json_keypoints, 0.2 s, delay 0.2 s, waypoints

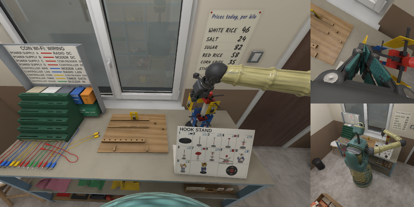R 698 -223 366, 46 11 -88, 20 -98 -2, 1. Base. Camera 136 1 773, 78 1 -63, 1 -100 0
{"arm": {"points": [642.8, -236.3, 471.9, 696.2, -212.3, 366.6, 700.5, -233.2, 366.2]}, "base": [0.0, 0.0, 0.000]}

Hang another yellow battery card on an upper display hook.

{"arm": {"points": [645.0, -244.3, 467.9, 698.4, -220.9, 362.6, 702.5, -240.5, 362.2]}, "base": [0.0, 0.1, 0.000]}
